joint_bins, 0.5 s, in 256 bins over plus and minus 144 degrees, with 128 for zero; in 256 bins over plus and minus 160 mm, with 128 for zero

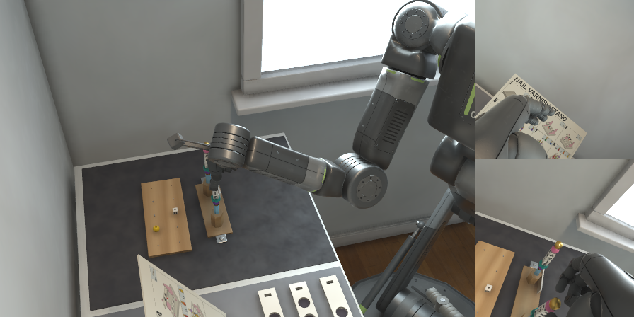R joints 34 -8 29 97 -66 -115 84, 387 -431 158, 13 -7 -99, -73 -68 -4, 16, tips 17 25 107, 17 68 108, 6 43 74, -10 40 66, -22 39 59. L joints 31 29 -11 105 83 -56 51, 511 107 386, -5 -98 -17, -100 5 1, 96, tips 15 12 123, 21 -106 124, 4 -106 125, -13 -107 122, -28 -104 102. Torso joints 353. Base. Camera 944 234 1088, -48 -51 -71, -73 69 0

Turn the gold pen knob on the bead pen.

135 125 137 121 119 128 127 42 128 128 128 128 128 128 128 128 128 128 128 128 128 128 128 128 128 128 128 128 128 128 255 128 128 128 128 128 128 128 128 128 128 128 128 128 128 128 128 128 128 128
